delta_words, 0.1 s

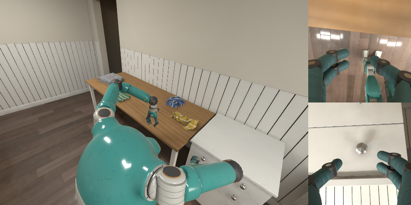R 409 909 613, 62 49 61, -70 1 71, 61, tips 0 -40 145, 12 39 147, -12 38 147. L 19 741 850, 1 100 0, 75 -1 -67, 36, tips 0 27 145, 12 -26 146, -12 -26 147. Base. Camera 1666, 2 52 85, 100 -5 0

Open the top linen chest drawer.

R right 15 down 11 away 8 tipaway 3 tipright 4 open 1t500500500i500500500m500500500 L right 0 tipaway 0 open 1t500500500i500500500m500499500 B500500500
